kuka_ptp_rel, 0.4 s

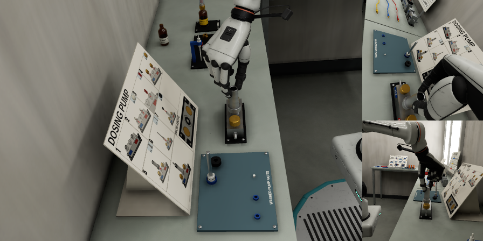R joints 35 -6 107 13 84 -109, 489 -135 137, 1 -1 -100, 77 64 0, 11, tips 22 42 177, 22 84 179, 9 64 89, -15 61 79, -31 60 72. Torso joints 353. Camera 636 726 793, 1 -76 -65, -99 10 -14

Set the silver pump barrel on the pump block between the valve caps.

PTP_REL {A1 -0.03, A2 0.12, A3 1.16, A4 0.76, A5 -1.30, A6 -0.32}
GRIP(0.0)
